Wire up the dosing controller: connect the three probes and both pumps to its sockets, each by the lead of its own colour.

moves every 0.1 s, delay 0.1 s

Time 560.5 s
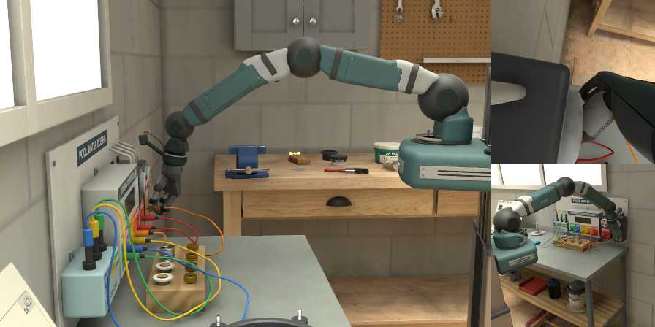C510 R440597625456575450528564571000t513536605i519558606m506545563e535499617

R490498500
R492498501500501500500
hold
hold
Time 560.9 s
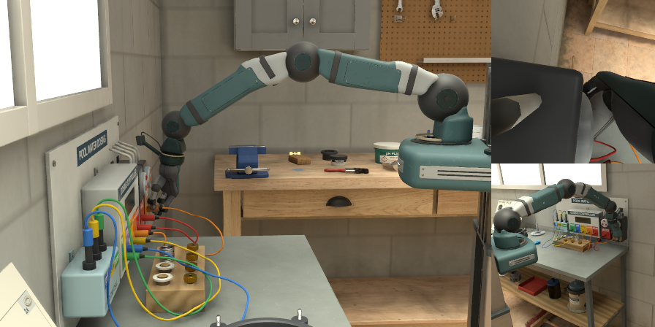C510 R439597625456575450531565570000t512537605i519558606m506545563e535501617

R497498501501496503500
R500499501502493505500
R501499500502493505500
R502500500502495503500
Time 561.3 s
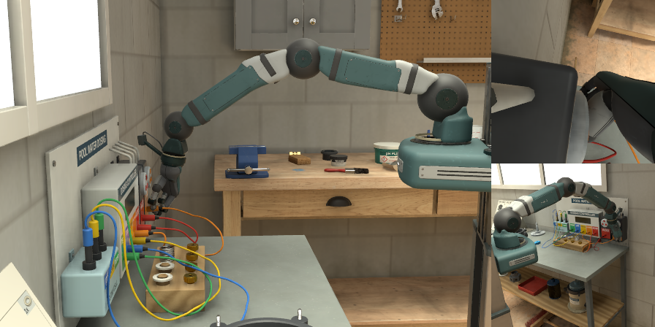C510 R439597625456574450527565571000t513536605i519558607m506545563e535498617

R502499500501497502500
hold
hold
Rt505521486i505480487
